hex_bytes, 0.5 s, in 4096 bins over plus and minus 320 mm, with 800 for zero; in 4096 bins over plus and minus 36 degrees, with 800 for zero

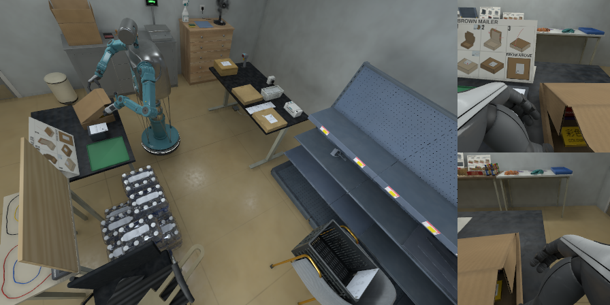R -1069 1207 1522, 25 77 -59, -97 16 -19, 66, tips 15 6 125, 21 87 125, 4 87 125. L -863 1212 1266, -50 76 42, 56 -8 82, 40, tips 15 -19 124, 21 -74 126, 4 -74 125. Base. Camera 2104, 13 78 61, 99 -16 0

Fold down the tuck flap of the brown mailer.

86F7DE7A8AF6566A2E4F580080080080080080080080080082C8067A84226369B593B800800800800800800800800800800800800
